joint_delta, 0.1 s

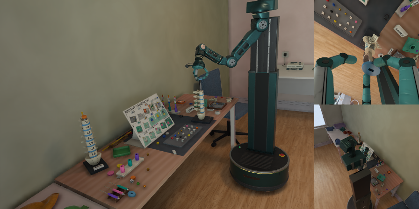R joints 53 36 91 34 -100 139, 431 -358 360, 1 2 -100, -100 -5 -1, 44, tips 0 -35 141, 23 13 136, -25 14 137. Torso joints 820. Base. Camera 2102 433 841, -76 -56 -33, -56 82 -12

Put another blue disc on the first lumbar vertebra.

R500495497499507495485i495497497m504497498 B500500500
